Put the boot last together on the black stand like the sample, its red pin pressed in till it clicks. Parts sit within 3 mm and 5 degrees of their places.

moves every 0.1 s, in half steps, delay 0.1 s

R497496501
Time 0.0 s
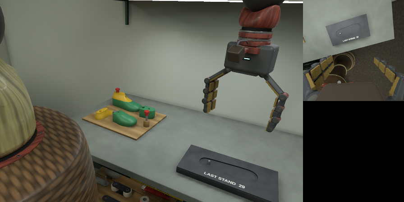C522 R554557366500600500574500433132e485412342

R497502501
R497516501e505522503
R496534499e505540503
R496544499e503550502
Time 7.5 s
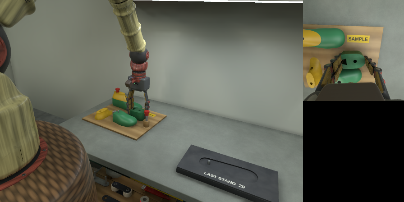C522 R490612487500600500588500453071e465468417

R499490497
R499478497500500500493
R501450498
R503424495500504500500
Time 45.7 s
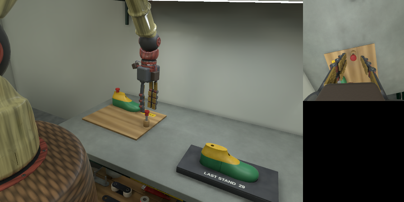C522 R500597468500600500434500425050e470452402

hold
hold
R499496497503500499463
hold
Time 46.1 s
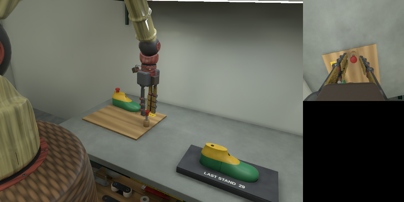C522 R500599468500600500434500425033e470453403

hold
hold
hold
hold
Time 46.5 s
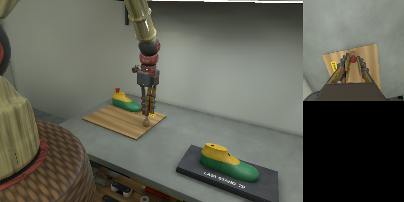C522 R500599468500600501434500425022e470453403

hold
R501490496
R501480496
R501454496
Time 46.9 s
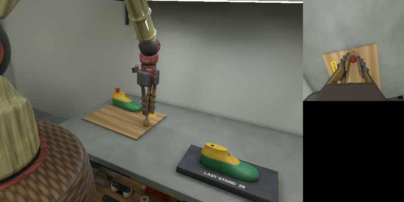C522 R500599468500600501434500425022e470452402

R501428496
R509408487
R521406473
R542422449
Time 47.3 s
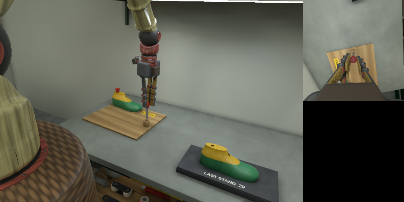C522 R501587467500600501434501425022e468445397

R561444428
R574472408
R581486402
R582496396
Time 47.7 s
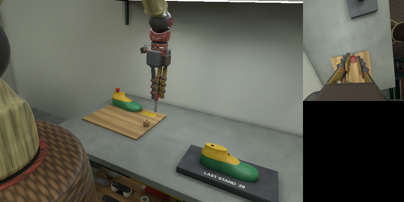C522 R514576452500600501434501425022e473435384

R582496396
R582498396
R582498396
R584498397
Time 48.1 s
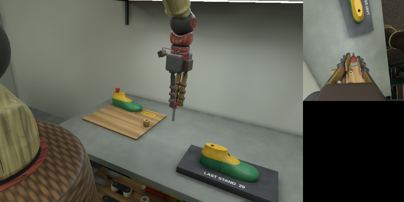C522 R530575432500600501434501425022e480433374

R584498397
R584496397
R580496400
R568496413
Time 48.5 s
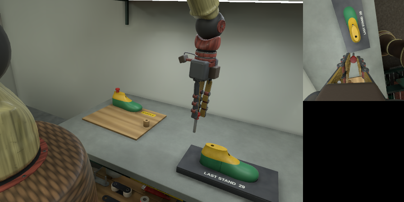C522 R547575412499600501434501425022e488433364

R553498432498500499500
R534498458
R516498480
R504496493
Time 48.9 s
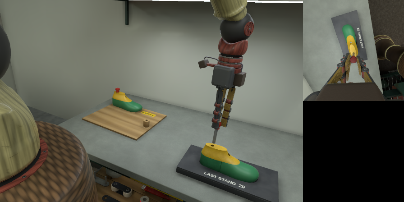C522 R558575399499600501433501425022e492434360

hold
hold
hold
hold
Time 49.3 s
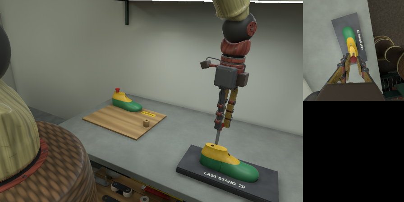C522 R558575399500600501434500425022e492434360

hold
R497498501
R494498501
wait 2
R497496501
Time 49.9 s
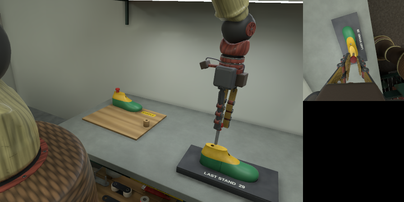C522 R558576399500600501434500425022e492434360

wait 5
R496498499
R493498503
R489500505
R490500508
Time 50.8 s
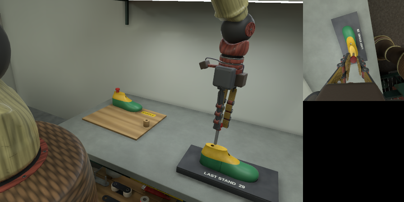C522 R557576400500600501434500425022e492434360

R491502506
R493502503
R496504499
R497506498
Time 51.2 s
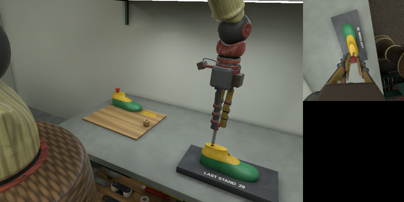C522 R556577401500600501434500425022e492434361

R498508499
R498510499
R498508499
R498508499
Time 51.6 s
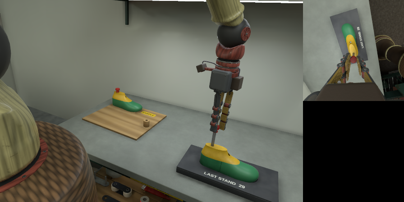C522 R556580401500600501434500425022e493436362

R498508499
R498508499
R498508499
R498508499
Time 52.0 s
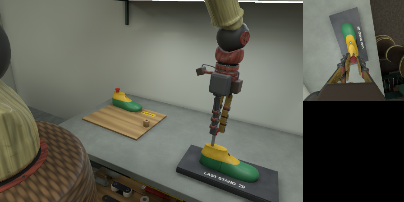C522 R556582401500600501434500425022e494437362

R497510498
R497508498
R497508498
R497510498
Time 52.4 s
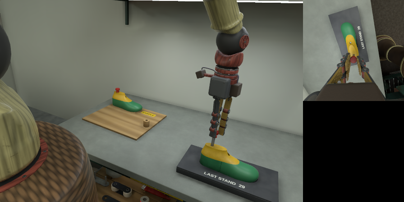C522 R556584401500600501434501425022e495438363

R497512498
R496514499
R497512498
R497514498
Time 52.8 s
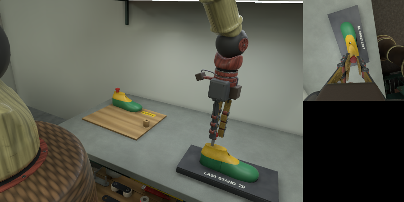C522 R556586401500600501433501425022e496439363

R497518498
R497520498
R497522498
R497520498
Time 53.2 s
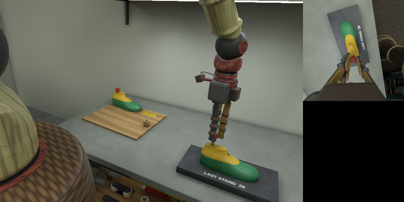C522 R556588401500600501434500425022e497441364

R497520498
R497518498
R497518498
R497518498
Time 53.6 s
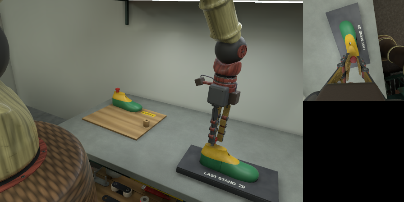C522 R556590401500600501434500425022e498442365

R497520498
R497520498
R497520498
R498496499
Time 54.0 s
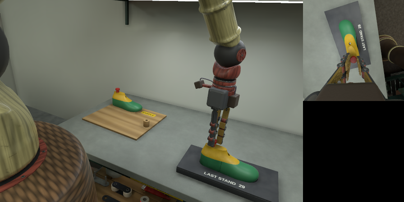C522 R556592401500600501433501425022e498443365

hold
hold
hold
hold
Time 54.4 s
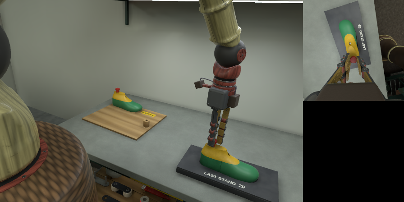C522 R556592401500600501433500425021e498443365

hold
R498496499500500500522
hold
hold
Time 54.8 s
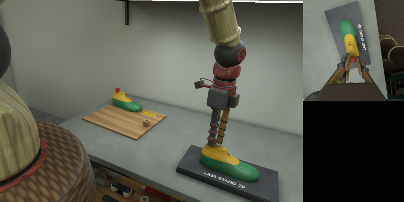C522 R556592401500600501433500425021e498443365

hold
R497498498
hold
hold
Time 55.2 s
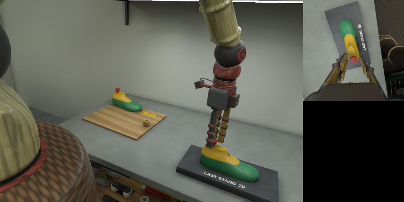C522 R556592401500600501433500425044e498443365

R498496499
R498494499500500500540
R498486499500500500540
R497474498500500500540
R489448495500500500540
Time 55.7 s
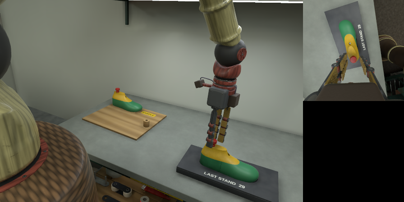C522 R556590401500600501434500425045e497441364

R477426487500500500540
R459420475500500500539
R446434466
R452460470
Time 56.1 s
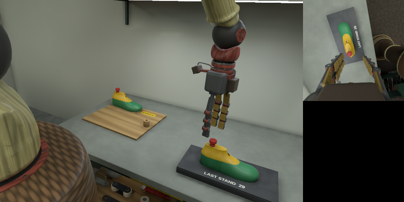C522 R549576397500600501434501425076e487431358

R471482483
R487498494
hold
hold
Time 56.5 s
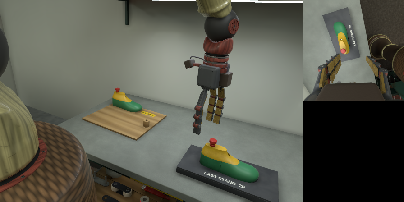C522 R545575395500600501434500425090e485429357

hold
hold
hold
hold
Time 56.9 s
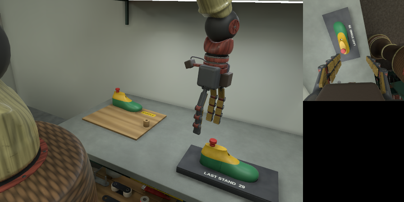C522 R545575395500600501434500425090e484428357

hold
hold
hold
hold
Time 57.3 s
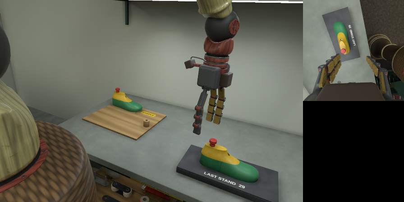C522 R545575395499600501434500425090e485429357

hold
hold
hold
hold
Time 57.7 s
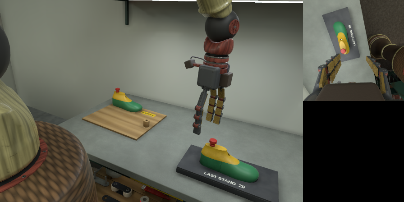C522 R545575395499600501434500425090e484429357

hold
hold
hold
hold
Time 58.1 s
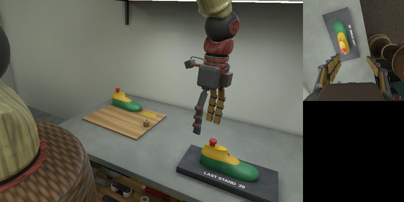C522 R545575395499600501434500425090e484429357

done
